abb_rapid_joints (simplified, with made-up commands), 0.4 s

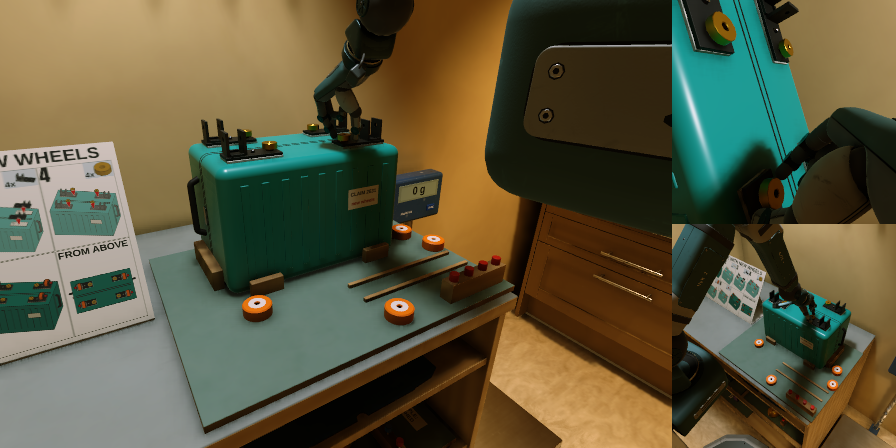R joints 14 39 117 -19 -34, 591 -142 267, 8 -37 -93, 98 21 0, 20, tips 15 23 124, 16 71 126, 6 44 74. Torso joints 853. Base. Camera 57 334 399, 69 -60 -41, -65 -76 1
MoveAbsJ [14.3,39.2,117.2,-18.7,-33.9], v10, fine, tool0;
g_MoveTo 19.6;
Set_thumb [15.2,22.5,124.3];
Set_index [15.6,70.6,125.6];
Set_middle [5.8,43.7,73.5];
Set_torso [852.6];
Set_base [0.0,0.0,0.0];

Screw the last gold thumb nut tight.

MoveAbsJ [14.3,39.2,117.3,-18.9,-34.8], v10, fine, tool0;
g_MoveTo 14.7;
Set_thumb [15.2,27.5,124.3];
Set_index [15.6,64.6,125.6];
Set_middle [5.7,43.9,73.8];
